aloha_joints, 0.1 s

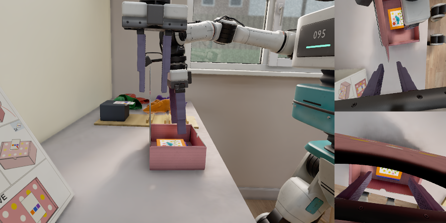R joints 100 3 -109 58 113 -84 46, 528 -18 91, -10 -1 -99, 10 -99 0, 102. L joints 104 15 -91 49 98 -100 -53, 601 151 223, 1 -1 -100, -100 -5 -1, 36. Torso joints 325. Camera 584 652 277, -3 -98 -21, -100 3 3
[1.810, 0.263, -1.581, 0.854, 1.714, -1.753, -0.921, 0.28, 1.744, 0.047, -1.908, 1.016, 1.967, -1.463, 0.795, 0.80, 0.325]

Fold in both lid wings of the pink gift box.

[1.811, 0.263, -1.581, 0.855, 1.714, -1.753, -0.920, 0.28, 1.788, 0.110, -1.873, 1.091, 1.956, -1.500, 0.675, 0.77, 0.325]
